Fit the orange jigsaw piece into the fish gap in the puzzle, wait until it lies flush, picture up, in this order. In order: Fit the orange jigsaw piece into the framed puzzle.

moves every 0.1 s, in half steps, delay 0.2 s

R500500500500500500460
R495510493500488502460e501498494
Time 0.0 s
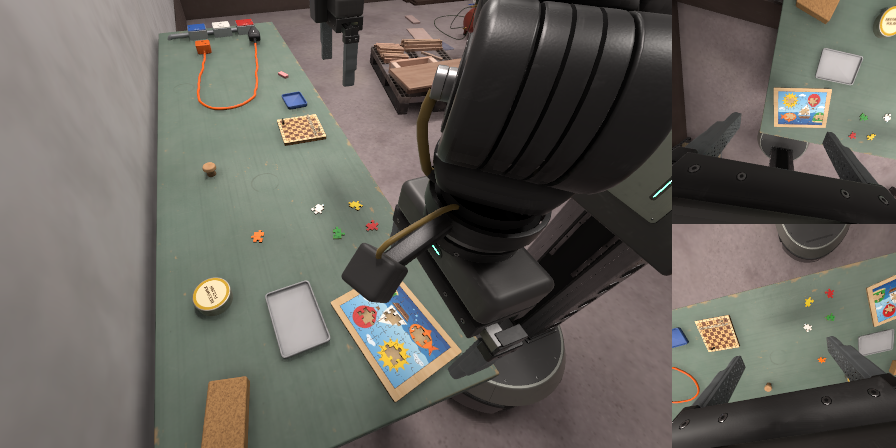C550 R502567404500600500534500406110e552500441 L524572284500600500466500594110e587511288

R485524485501472504460e499498486
R472542471501450504460e487506476
R459558459501430506464e472522471
R452568452503420507500e465532466
R452570452504416509500e461540465
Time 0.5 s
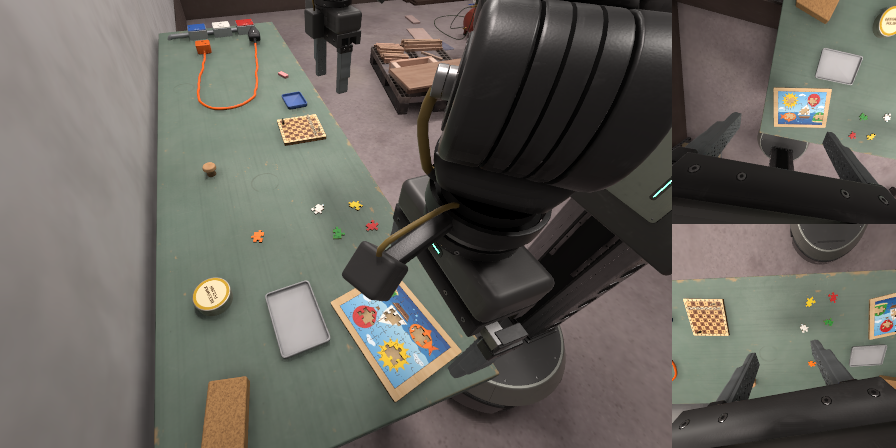C550 R498573400498600500556501417070e552501438 L524572284500600500466500594110e587511289

R452568452506416509500e457548466
R452568452506416509500e454554464
R452570450508416509500e457556459
R452570450508416509500e461558459
R452570450510418508500e463562454
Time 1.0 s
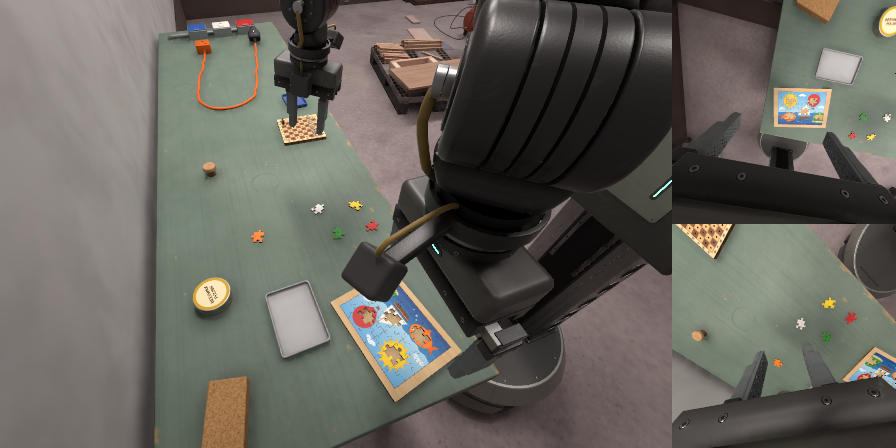C550 R486591387491600501597509477047e541511428 L524572284500600500466500594110e587511288

R452568450510418508500e466564452
R452568452512418508500e470568449
R452568452514418509500e475568446
R452570452514418509500e479574443
R454572450516416509500e484578438
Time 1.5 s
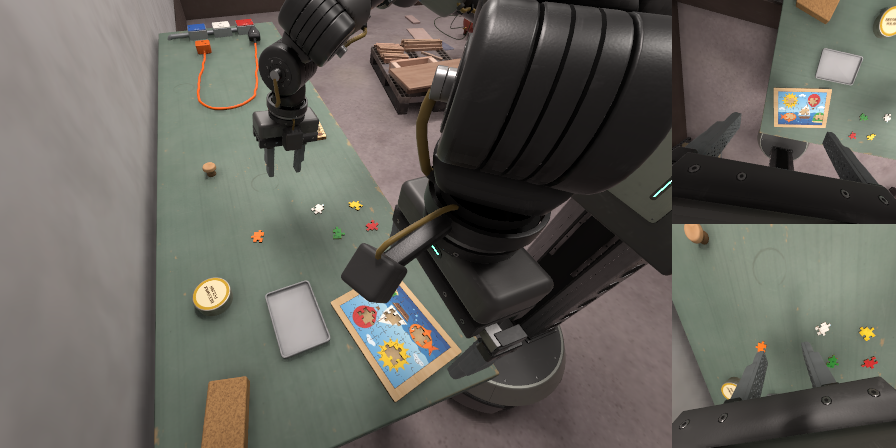C550 R475607376485599500589514543047e533527415 L524572284500600500466500594110e587511288

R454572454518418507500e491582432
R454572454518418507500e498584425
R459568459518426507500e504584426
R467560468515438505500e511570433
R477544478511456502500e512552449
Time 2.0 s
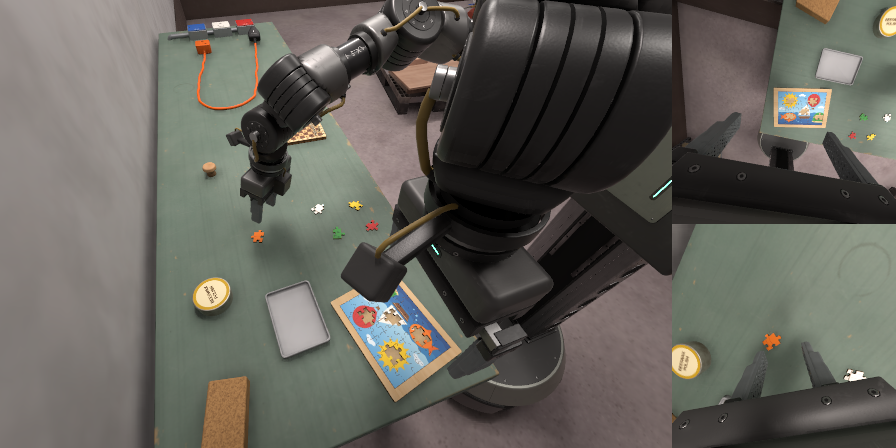C550 R462627363478597501530506595047e530547398 L524572284500600500466500594110e587511288

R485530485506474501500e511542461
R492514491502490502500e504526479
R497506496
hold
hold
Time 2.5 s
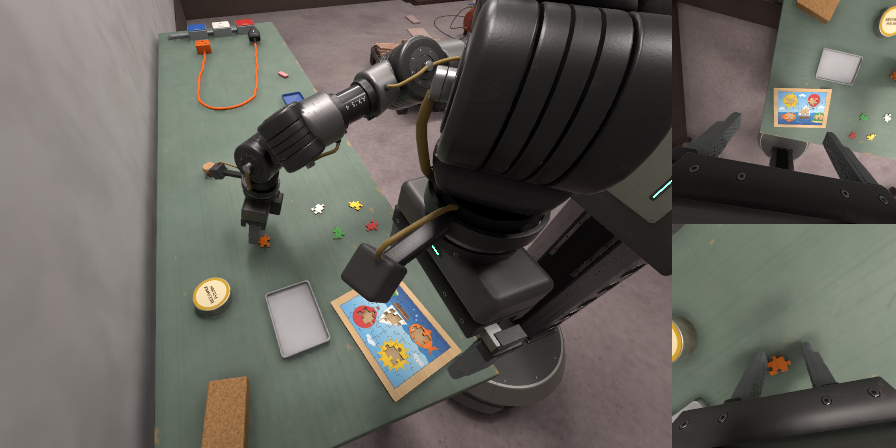C550 R458636358476597501503500600047e532561385 L524572284500600500466500594110e587511289

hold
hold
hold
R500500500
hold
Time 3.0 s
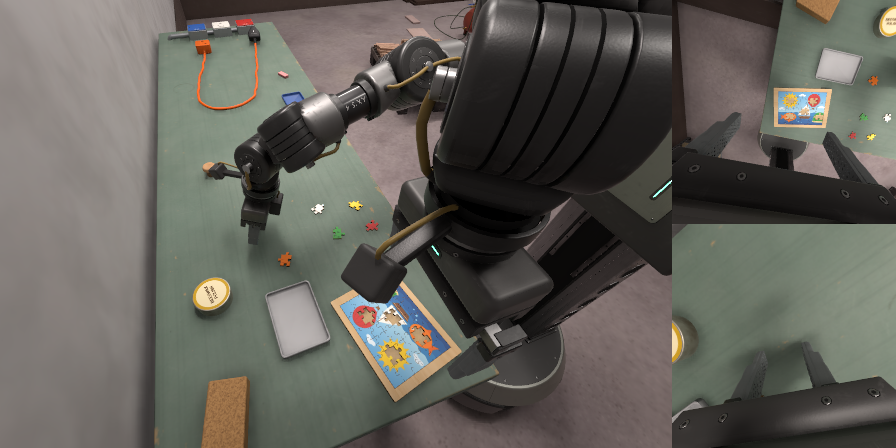C550 R458636358476597501503500600047e532561385 L524572284500600500466500594110e587511288

R502500498
R514496487500502498500
R530494474499504494500
R549498458498506490500
R559506448499508486500
R557508446500508488500
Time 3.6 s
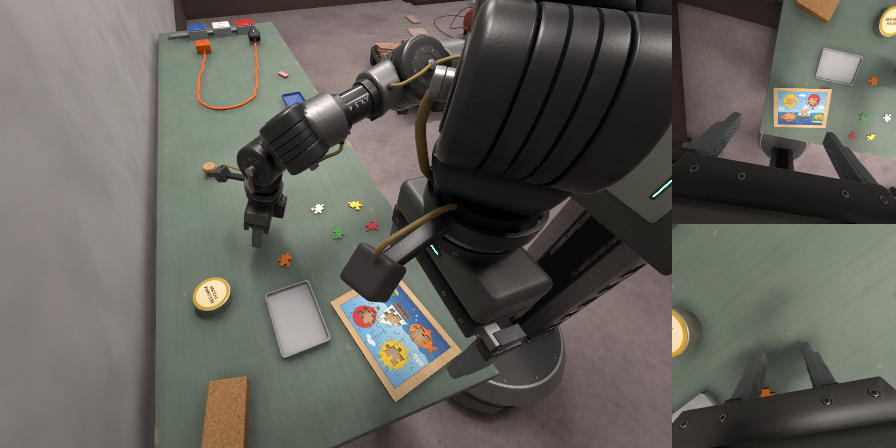C550 R461635355478598501505500600047e533560384 L524572284500600500466500594110e587511288

R546508456500506490500
R535506471498504492500
R523504483499504494500
R511500494
hold
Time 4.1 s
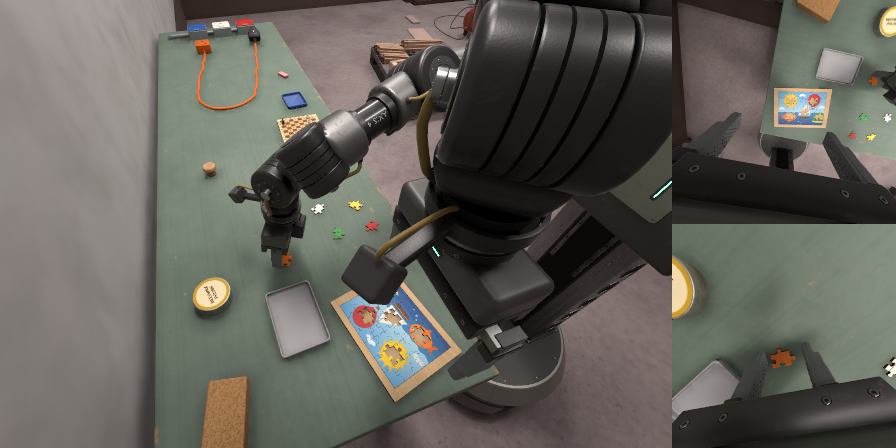C550 R473637344487599501510500599047e537561376 L524572284500600500466500594110e587511288

hold
hold
R506504497
R509508494
R507512497500502500500
R504514499
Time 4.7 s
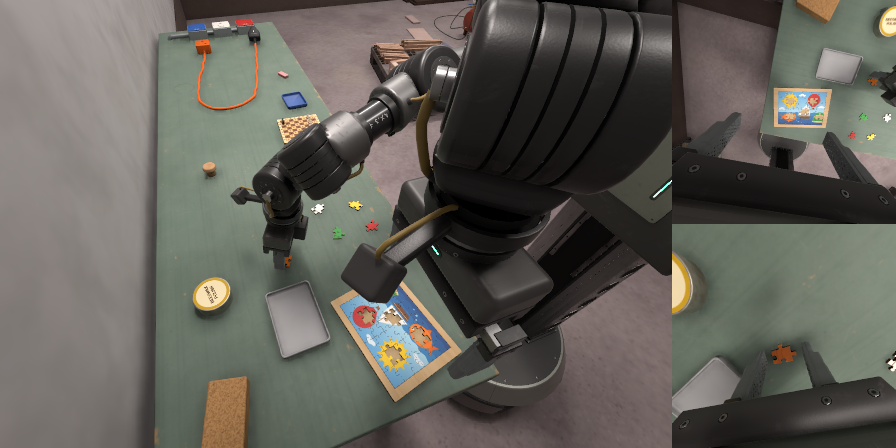C550 R474637343488599501512500599047e537561376 L524572284500600500466500594110e587511288

R502512502
R500510500
hold
R500504500
hold
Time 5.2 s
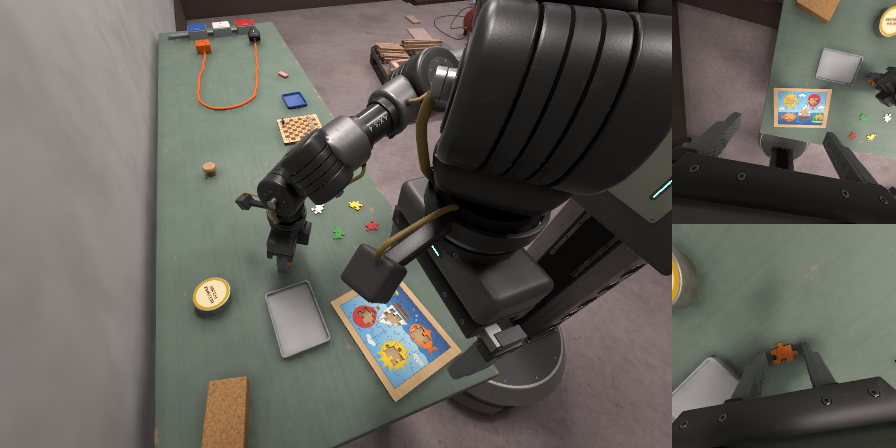C550 R476640343488599501512500599047e537562376 L524572284500600500466500594110e587511288

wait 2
R500500500
R500498500
R500496500
hold
R500498500
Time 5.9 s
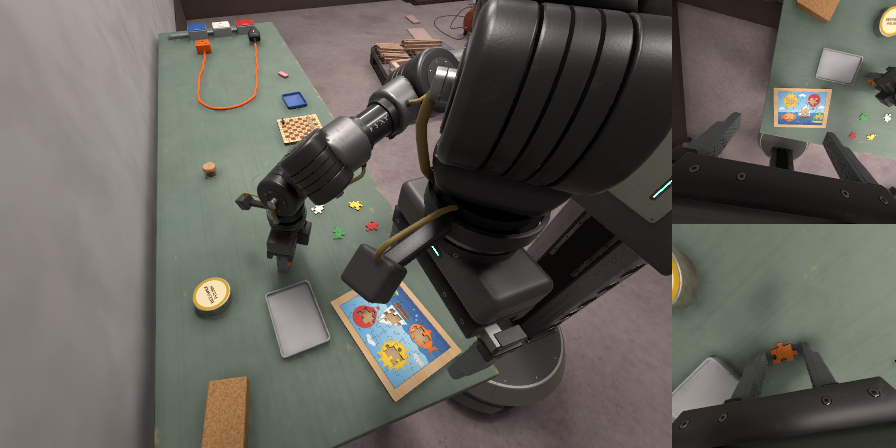C550 R476640343488599501512500599047e537562376 L524572284500600500466500594110e587511288

hold
hold
R500500500500500500482
hold
hold
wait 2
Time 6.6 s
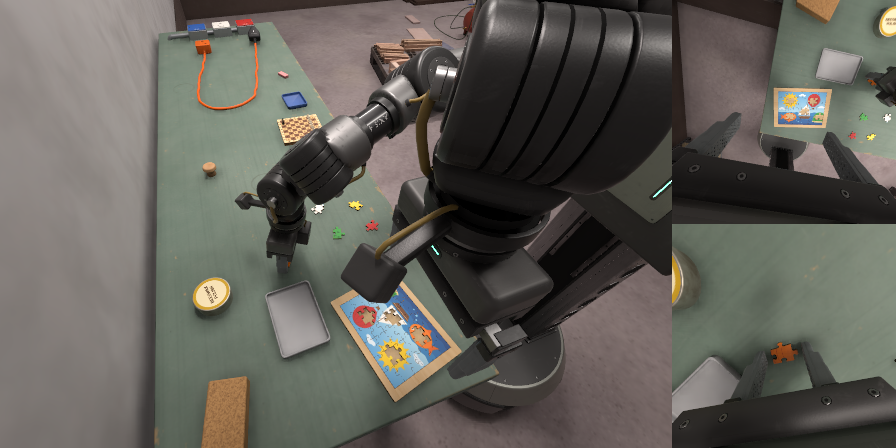C550 R476640343488599501512500599041e537561376 L524572284500600500466500594110e587511288

hold
R500500500500500500493
R500500500500500500504
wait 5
R504486497
R511474494500498500500
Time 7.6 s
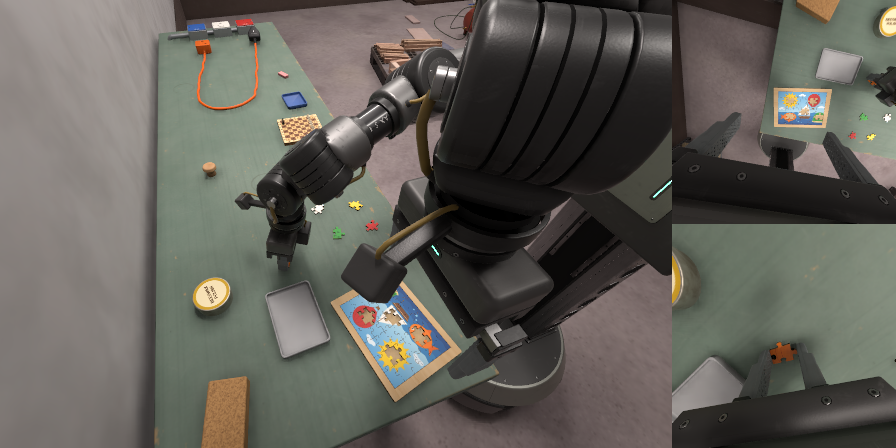C550 R476640343488599501512500599034e537562376 L524572284500600500466500594110e587511288

R529464484500492500500
R551462470500484500500
R573464455500478498500
R587472446500476498500
R596482440500474498500
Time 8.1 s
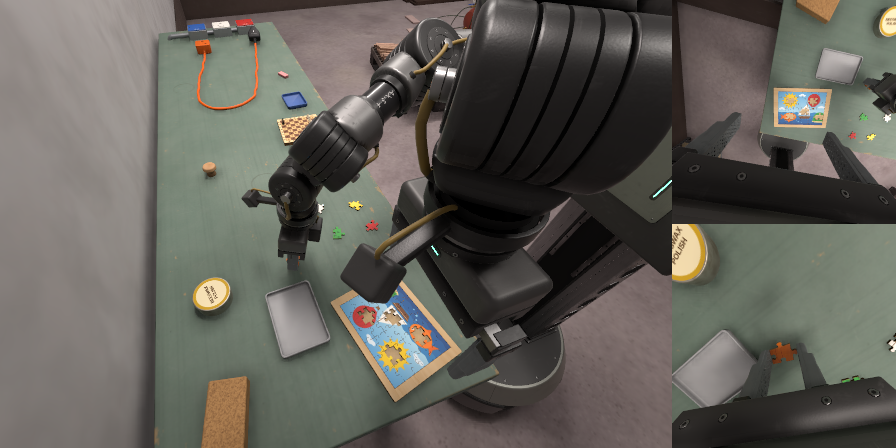C550 R483633338487599500505500600034e536554380 L524572284500600500466500594110e587511288

R598490438502474498500
R598498438502474498500
R598500438500474498500
R596504440500472498500
R596508440500472498500
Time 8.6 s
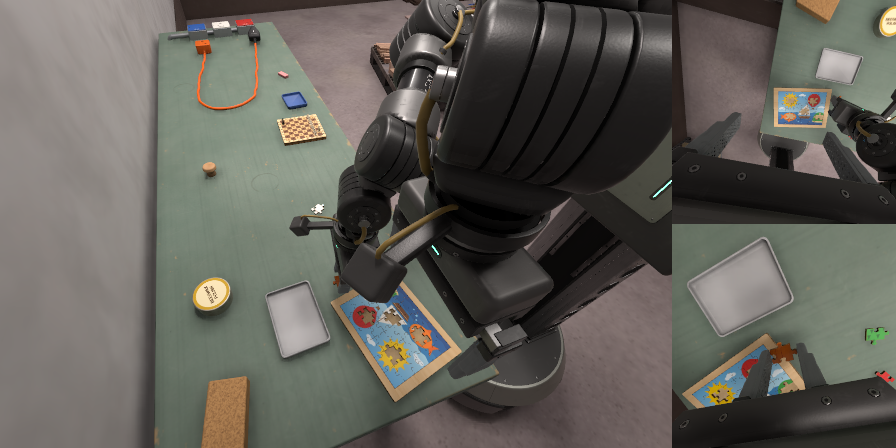C550 R507629323489599498482500598034e538545380 L524572284500600500466500594110e587511288

R594512441500474498500
R594516441500476498500
R582520449502478498500e530506457
R566520461500482498500e527504462
R544516473500488498500
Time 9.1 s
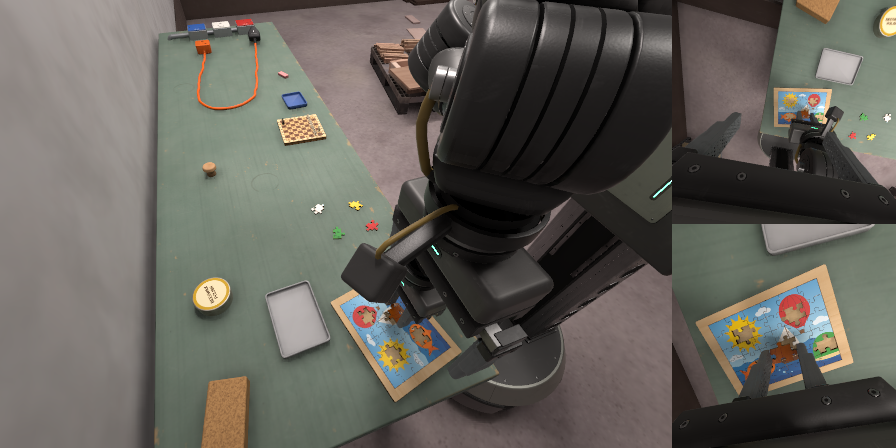C550 R529632309490599496462500592034e544545370 L524572284500600500466500594110e587511288

R528514484500494500500
R513508491
hold
hold
hold
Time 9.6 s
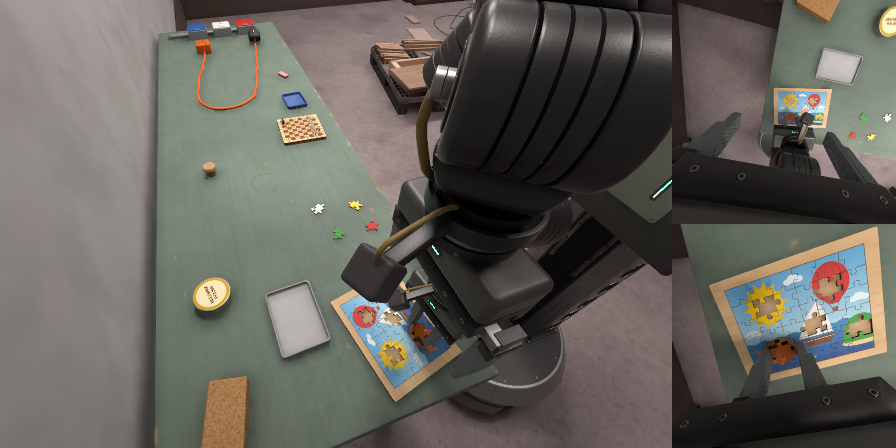C550 R540636303491600496453500588034e549547364 L524572284500600500466500594110e587511289

R500506500
R502510498
R502512498
R500508498
R500508500
hold
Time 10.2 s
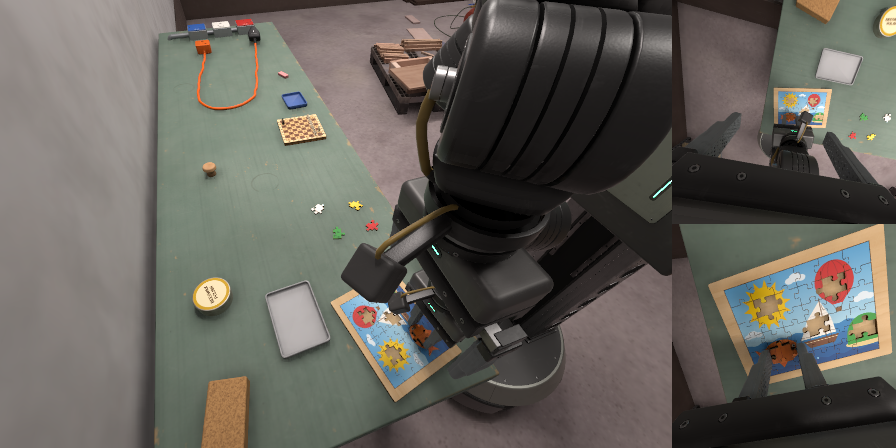C550 R540637302491600496453500588034e549548363 L524572284500600500466500594110e587511289

R500504502
hold
hold
R500500500500500500520
hold
hold
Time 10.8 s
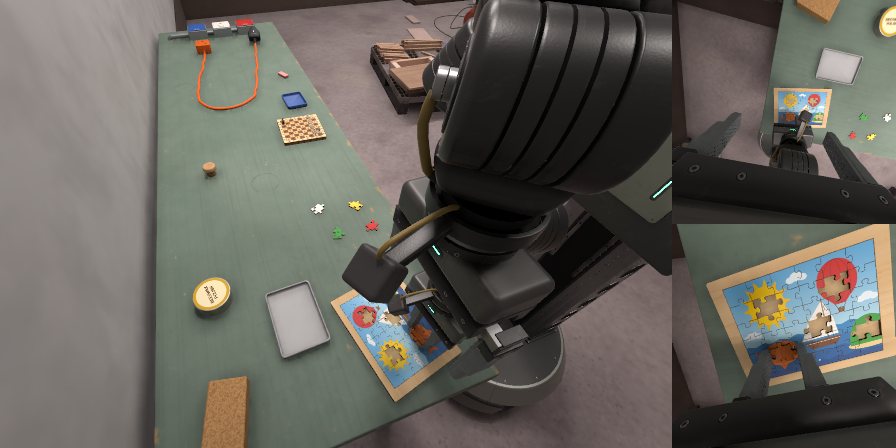C550 R541638302491600495453500588034e549549363 L524572284500600500466500594110e587511289

hold
R500500502
hold
hold
hold
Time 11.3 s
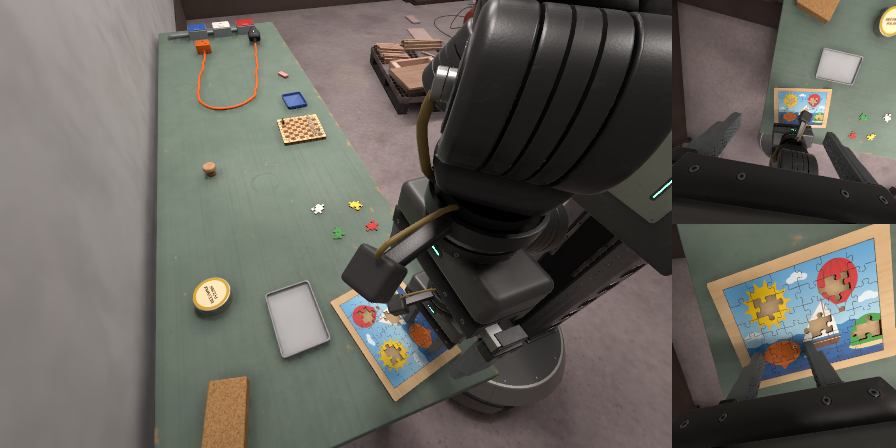C550 R540638302491600495453500588054e549549363 L524572284500600500466500594110e587511289

R500482502500500500540
R499460506500500500540
R498436523500500500540
R498422541500500500540
R498418562500500500540e480428563
R497426570500500500540e483424571
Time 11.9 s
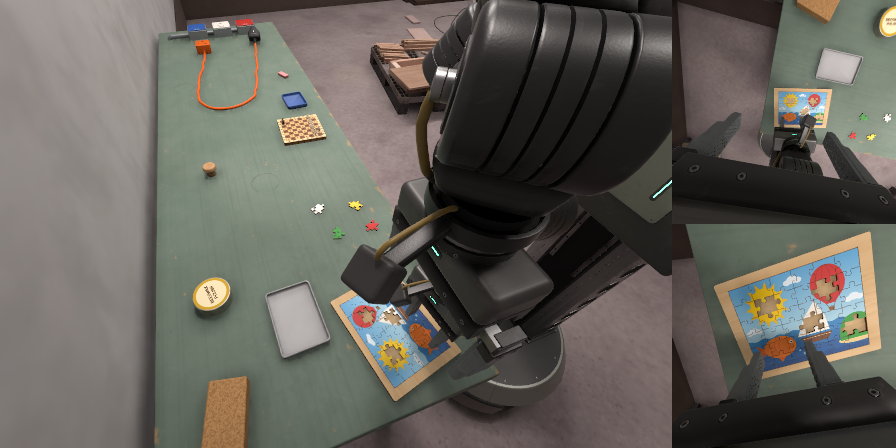C550 R540631304491600495453500588054e548544366 L524572284500600500466500594110e587511289

R498440562500500500540e489438559
R500456543502500498540
R500476522502500498532
hold
hold
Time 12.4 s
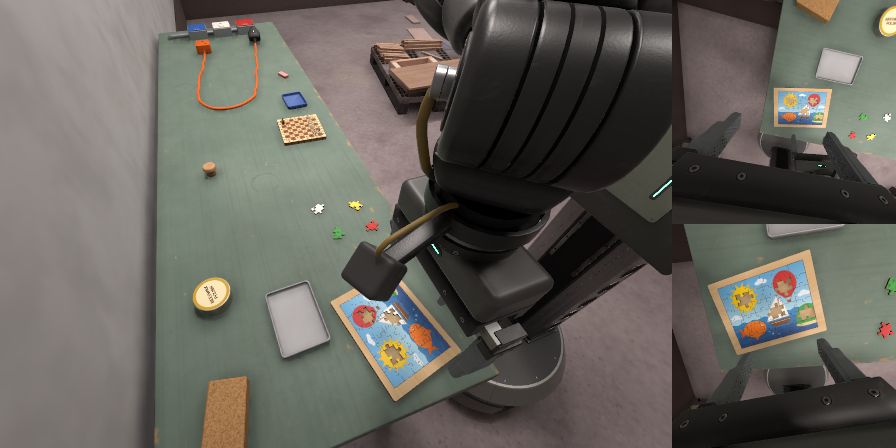C550 R540614318491599495453500588093e544528381 L524572284500600500466500594110e587511288

hold
hold
hold
hold
hold
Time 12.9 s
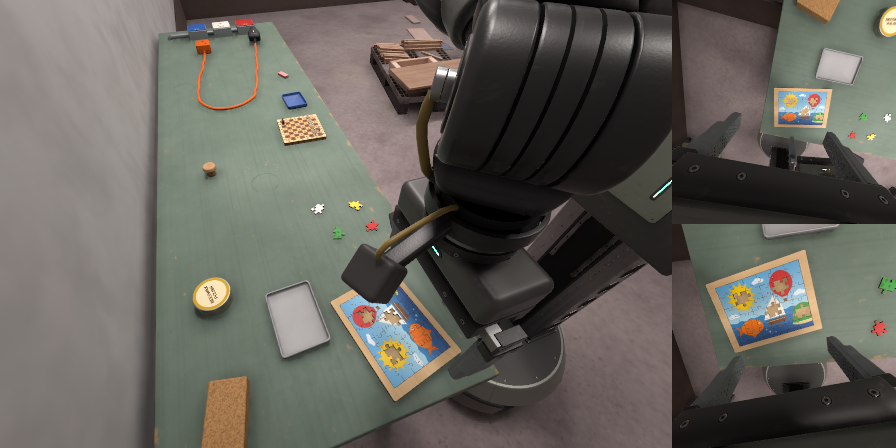C550 R540613319492600495453500588110e544527382 L524572284500600500466500594110e587511288

hold
hold
hold
hold
hold
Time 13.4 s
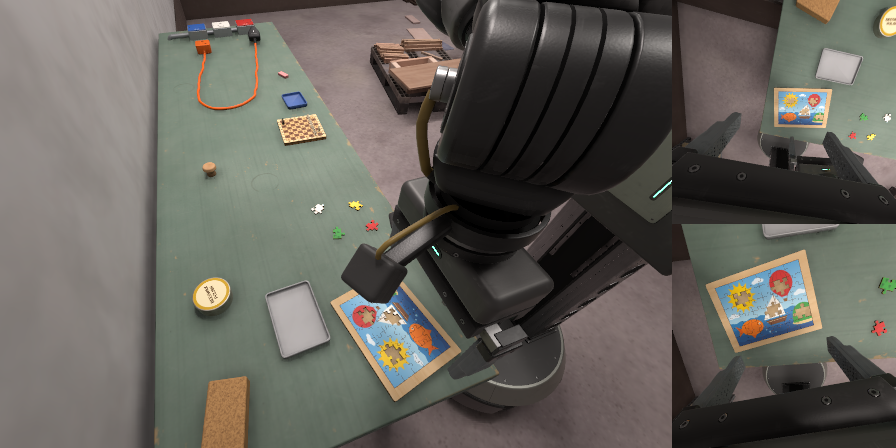C550 R540613319492600495453500588110e544527382 L524572284500600500466500594110e587511288

hold
hold
hold
hold
hold
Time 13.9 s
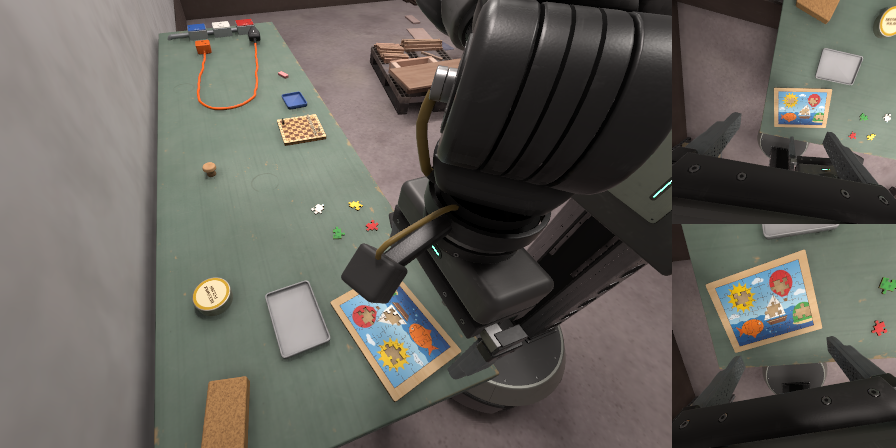C550 R540613319492600495453500588110e544527382 L524572284500600500466500594110e587511288

hold
hold
hold
hold
hold
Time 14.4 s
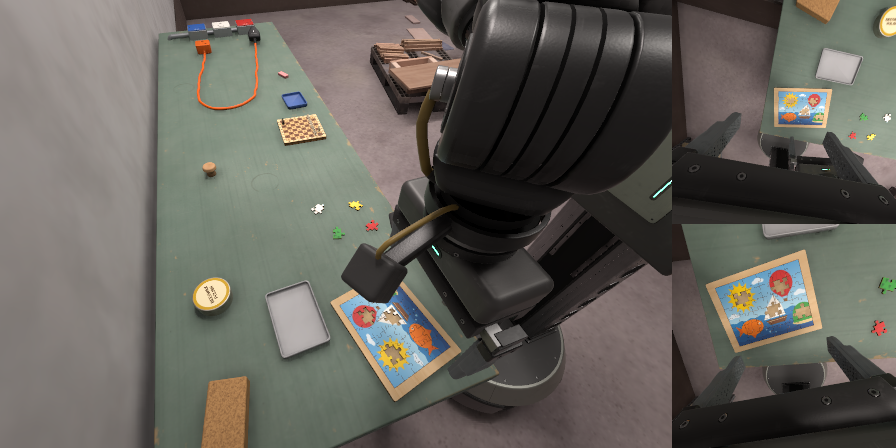C550 R540613319492600495453500588110e544527382 L524572284500600500466500594110e587511288

done
